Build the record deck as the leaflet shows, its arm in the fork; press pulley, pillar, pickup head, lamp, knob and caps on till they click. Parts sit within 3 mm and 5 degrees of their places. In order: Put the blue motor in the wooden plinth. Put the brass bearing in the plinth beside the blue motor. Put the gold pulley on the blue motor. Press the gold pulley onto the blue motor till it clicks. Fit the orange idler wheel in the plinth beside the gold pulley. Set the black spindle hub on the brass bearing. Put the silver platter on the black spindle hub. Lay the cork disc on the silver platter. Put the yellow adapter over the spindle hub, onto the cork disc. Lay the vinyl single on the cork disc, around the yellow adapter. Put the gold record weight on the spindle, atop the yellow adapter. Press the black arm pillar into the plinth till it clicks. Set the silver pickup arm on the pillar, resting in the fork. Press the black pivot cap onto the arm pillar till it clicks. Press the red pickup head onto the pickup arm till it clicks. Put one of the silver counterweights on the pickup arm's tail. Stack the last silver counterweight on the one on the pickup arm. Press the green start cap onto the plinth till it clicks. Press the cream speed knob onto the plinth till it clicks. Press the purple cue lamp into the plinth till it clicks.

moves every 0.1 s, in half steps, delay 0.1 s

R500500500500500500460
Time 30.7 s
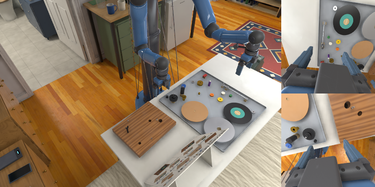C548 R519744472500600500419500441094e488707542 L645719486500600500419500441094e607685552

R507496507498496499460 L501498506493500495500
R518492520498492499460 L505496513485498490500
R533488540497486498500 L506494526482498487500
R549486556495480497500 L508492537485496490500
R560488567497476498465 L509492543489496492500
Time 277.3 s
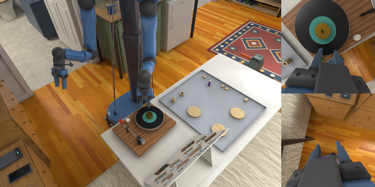C548 R353735483483592465410500543050e391726563 L495754452498599484400498500035e501728532

L597504553498468499500
L599504555498468499500
L601504554500468497500
L599504555501468498500
L599504555501468498500
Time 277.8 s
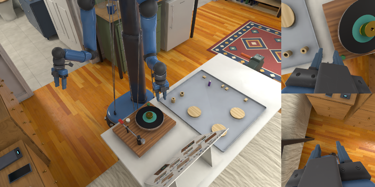C548 R353735483483592465410500543050e391726563 L521755466504598482404498470035e503730547

L599504555502468497500
L599504555504468498500
L599504555503468500500
L599504555503468500500
L599504555504468498500
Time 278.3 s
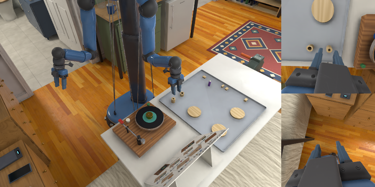C548 R353735483483592465410500543050e391726563 L547756481508599485417499444035e501730550

L600504556504468498500
L599504555503470500500
L599502555503470500500
L597504556504468501500
L597504556505468503500
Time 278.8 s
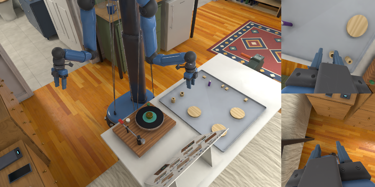C548 R353735483483592465410500543050e391726563 L574756496511599491437500422035e506730545

L597504556504468505500
L597504556504468505500
L597504556505468506500
L592506553504470508500
L583512549504472505500
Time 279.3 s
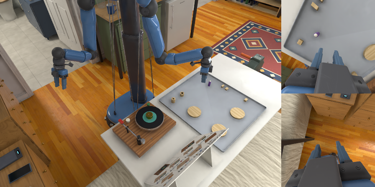C548 R353735483483592465410500543050e391726563 L600758511507600497462500407035e523727539

L564522538502478501500
L537530521500488500500
L514528508
L502514501
L499504502501500498500
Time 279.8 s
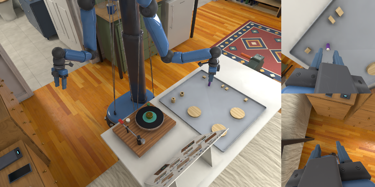C548 R353735483483592465410500543050e391726563 L611764517505600498475499403035e534724539

hold
hold
L504508498500500500497
L506516499
L506522499
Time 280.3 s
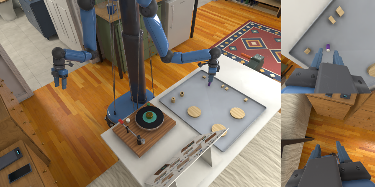C548 R353735483483592465410500543050e391726563 L611765517505600499475500403035e533724539

L503528500
L500530500
L500528500
L500522500
L500516500
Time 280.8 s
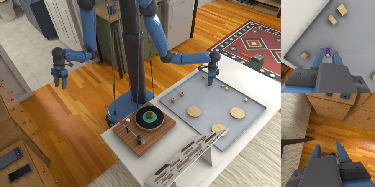C548 R353735483483592465410500543050e391726563 L612773517505600499475500403032e533724539

L500508500
hold
hold
L500498500500500500468
hold
L500500500
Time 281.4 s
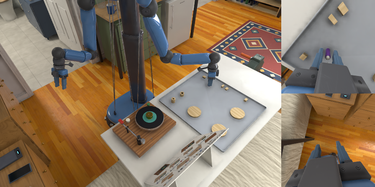C548 R353735483483592465410500543050e391726563 L612774517505600499475500403031e532724539

hold
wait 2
L500498500
L500482497
R500500500 L495466489500502500500
L481460465500510500500
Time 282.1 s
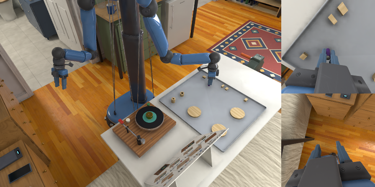C548 R353735483483592465410500543050e391726563 L612773517505600499475500403015e533724539

L465462439500518500500
L454468419500522500500
L448472410499524502500
L447476409499526502500
L447478409500526500500
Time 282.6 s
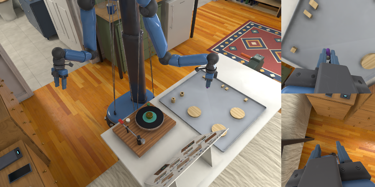C548 R353735483483592465410500543050e391726563 L602763499505600498459500409015e530725535

L444480409500526500500
L440480411499526502500
L439482413499526502500
L436486414499526502500
L435490415499526502500
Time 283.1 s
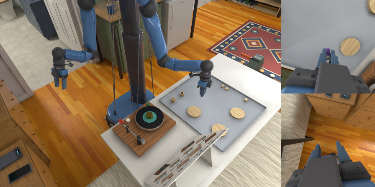C548 R353735483483592465410500543050e391726563 L586758475505600497438501422015e527724527

L434490417500524500500
L430488419500524500500
L427490419499526502500
L425492423499526502500
L424490424499524502500
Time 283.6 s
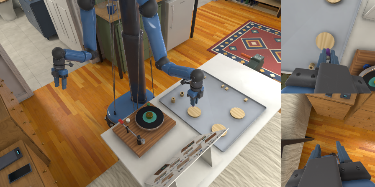C548 R353735483483592465410500543050e391726563 L567755452503600496421501439015e523722517

L423490426499524502500
L420490426498524499500
L417494430498524499500
L415496433499524502500
L414496435499524502500
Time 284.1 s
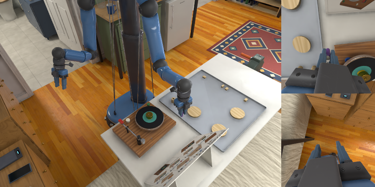C548 R353735483483592465410500543050e391726563 L545753432503600495409501458015e518718506

L413498436500524500500
L411500439500524500500
L409502441499524502500
L408504443499524502500
L409508446499524502500
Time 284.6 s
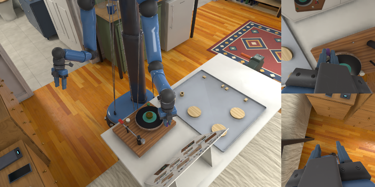C548 R353735483483592465410500543050e391726563 L521753414501600495402500480015e510712494

L417512451499522502500
L429518458499518502500
L457526475498512499500
L482532490498506499500
L498522499
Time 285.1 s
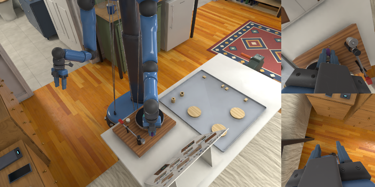C548 R353736483483592465410500543050e391726563 L501758402501600495400501499015e502705485

hold
hold
hold
hold
L500502497
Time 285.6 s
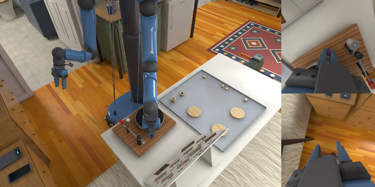C548 R353735483483592465410500543050e391726563 L500761402500600495400500499015e502705485

L500504497
L500506497
L500508500
L499508502
L499510502
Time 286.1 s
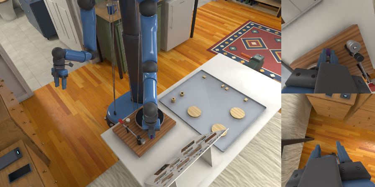C548 R353735483483592465410500543050e391726563 L500762401500600495400500499015e502704485

L500510500
L500510500
L500512500
hold
L500502497
L501502498
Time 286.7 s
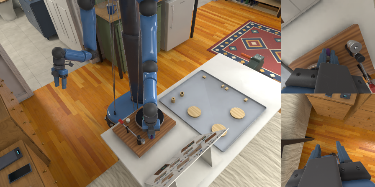C548 R353735484483592465410500543050e391726563 L500763402501600494400501499015e502704484

hold
hold
hold
hold
hold
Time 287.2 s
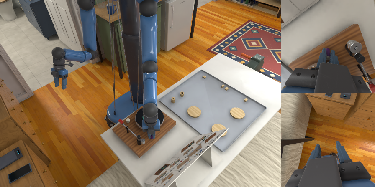C548 R353735483483592465410500543050e391726563 L500763402500600495400500499015e502704484

L501500498
L500498500
L500494500
L502494501
L502494501
L500496503
L499500502
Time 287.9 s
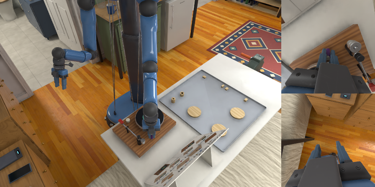C548 R353735483483592465410500543050e391726563 L500762402500600495400500499015e502705485

L499506502
L499508502
L500508500
L500508500
L502508501
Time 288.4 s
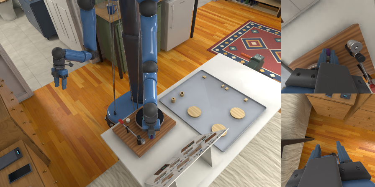C548 R353735483483592465410500543050e391726563 L500763402500600495400500499015e502705485

L502506501
hold
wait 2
L500504500
L500508500
L500512500
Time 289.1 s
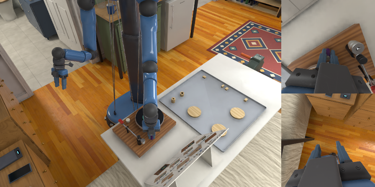C548 R353735483483592465410500543050e391726563 L500765402500600495400500499015e502705485

L500516500
L502520501
L502524501
L502528501
L502532501
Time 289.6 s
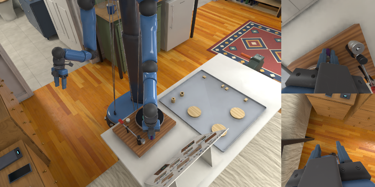C548 R353735484483592465410500543050e391726563 L500765402500600494400500499015e502704485

L501504498
hold
L500502500
hold
hold
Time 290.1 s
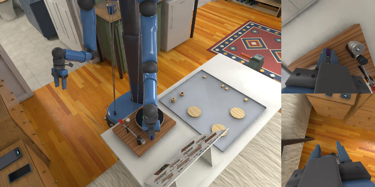C548 R353736483483592465410500543050e391727563 L500765402500600495400500499015e502705485

hold
L502502501500500500530
hold
hold
hold
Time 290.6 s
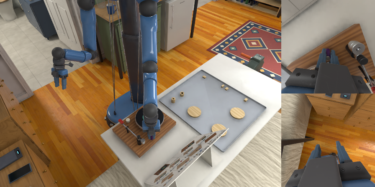C548 R353735483483592465410500543050e391726563 L500765402500600494400500499023e502705485

hold
hold
L500494500
L500478500
L499460504
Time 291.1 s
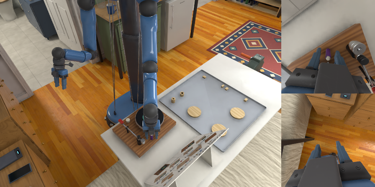C548 R353735483483592465410500543050e391726563 L500765402500600494400500499045e502705485

L500440514497500500500
L500432527493500500500
L501438547486500500500
L500446566480500501500
L500448576477500501500
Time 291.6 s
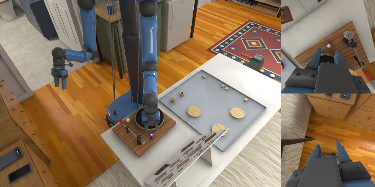C548 R353736483483592465410500543050e391726563 L500750408500599488400500499045e502711492

L502448577476500500500
L503452573477500501500
L501458564480500501500
L502468550486500500500
L500478534490500500500
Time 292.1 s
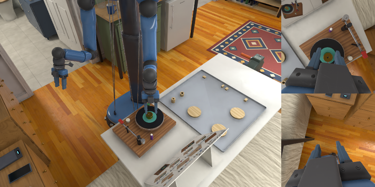C548 R353735483483592465410500543050e391726563 L501736427500594466400499499045e502723515

L500488517
hold
L500500500
hold
hold
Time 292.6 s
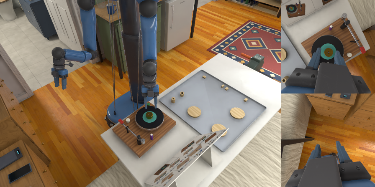C548 R353735483483592465410500543050e391726563 L501733432500592462400499499045e503725519

hold
hold
hold
hold
hold
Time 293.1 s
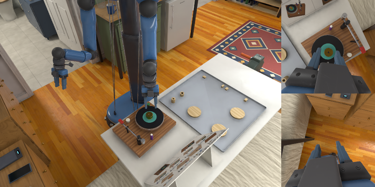C548 R353735483483592465410500543050e391726563 L501733432500593462400499499045e503725519

hold
hold
hold
hold
hold
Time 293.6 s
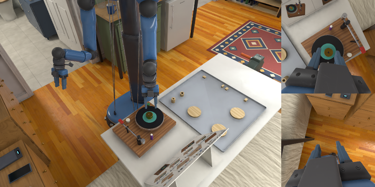C548 R353735483483592465410500543050e391726563 L501733432500593462400499499045e503725519

done
